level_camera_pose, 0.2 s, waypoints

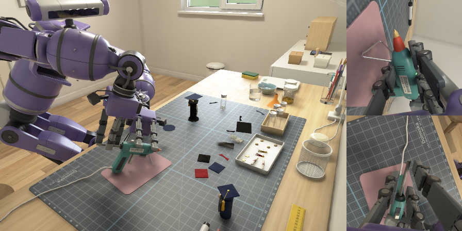R -204 407 608, -36 93 -7, -34 -7 94, 20. L -105 465 649, 14 21 -97, 43 -90 -13, 29. Camera 536, -1 47 88, 100 2 0
R449602402464593493466493594020 L474616412514521403543410487029

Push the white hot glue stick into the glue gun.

R447601401 L474616412514520403543411487013
